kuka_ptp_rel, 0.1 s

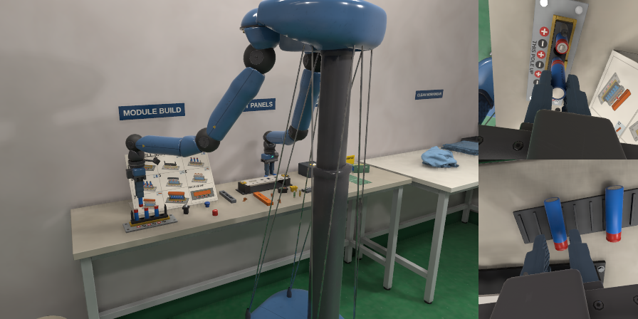R joints 28 15 67 0 -82 -10, 465 -420 47, 0 0 -100, -31 -95 0, 25. L joints 25 28 64 0 -92 41, 551 440 144, 0 0 -100, 92 -40 0, 17. Torso joints 831. Base. Camera -651 1222 645, 62 -75 -25, -77 -63 -1

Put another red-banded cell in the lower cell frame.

R: PTP_REL {A1 -0.01, A2 -0.11, A3 0.21, A4 -0.01, A5 -0.08, A6 0.01}
L: PTP_REL {A1 0.05, A2 -0.05, A3 0.10, A4 0.03, A5 -0.04, A6 -0.05}
L: GRIP(13.1)
